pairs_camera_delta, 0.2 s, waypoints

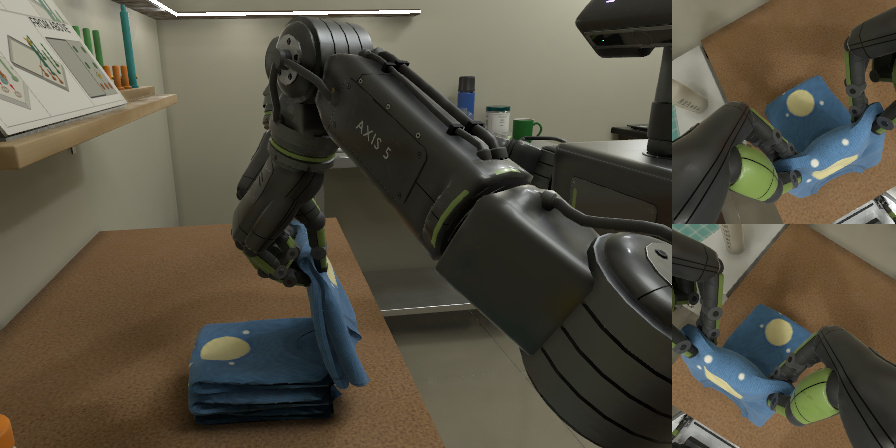R -51 16 658, 46 89 6, -88 46 -12, 4, tips 15 30 125, 24 48 125, 8 49 126, -10 43 56, -22 42 51. L -36 47 555, 37 74 56, 92 -39 -9, 4, tips 15 -29 125, 24 -48 125, 5 -47 126, -10 -43 56, -22 -42 51. Base. Camera 1187, -2 -96 -29

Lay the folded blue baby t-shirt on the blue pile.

R: position x=-12 y=+5 z=+0 rotation rx=-0.3 ry=+0.3 rz=-0.6 grip=-4 thumb thumb_x=+2 thumb_y=+19 thumb_z=-6 index index_x=-3 index_y=-9 index_z=-3 middle middle_x=-2 middle_y=-9 middle_z=-5 ring ring_x=+0 ring_y=+0 ring_z=+0 little little_x=+1 little_y=-1 little_z=+0 | L: position x=-12 y=+4 z=-1 rotation rx=+0.1 ry=+0.2 rz=-0.8 grip=-4 thumb thumb_x=+1 thumb_y=-17 thumb_z=-5 index index_x=-3 index_y=+8 index_z=-3 middle middle_x=+1 middle_y=+8 middle_z=-4 ring ring_x=+0 ring_y=+0 ring_z=+0 little little_x=+0 little_y=+0 little_z=+0
